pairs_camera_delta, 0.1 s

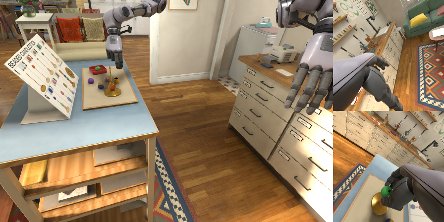R -241 -238 960, -6 80 59, 20 59 -78, 28, tips 15 25 124, 22 68 125, 5 68 125, -12 41 57, -27 39 52. L 308 -41 450, -6 81 58, 51 -48 72, 96, tips 15 12 123, 26 -105 124, 5 -106 125, -16 -106 122, -40 -102 103. Base. Camera 542, 6 -81 -58

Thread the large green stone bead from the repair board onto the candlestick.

R: position x=-18 y=-12 z=-25 rotation rx=-2.0 ry=+20.7 rz=+14.8 grip=-15 thumb thumb_x=+1 thumb_y=+14 thumb_z=-4 index index_x=-1 index_y=-7 index_z=-2 middle middle_x=+0 middle_y=-8 middle_z=-2 ring ring_x=+0 ring_y=+0 ring_z=+0 little little_x=+0 little_y=+1 little_z=-1 | L: position x=+0 y=+0 z=+0 rotation rx=-0.1 ry=+0.0 rz=-0.1 | base forward=+0 left=+0 turn_left=+0.0
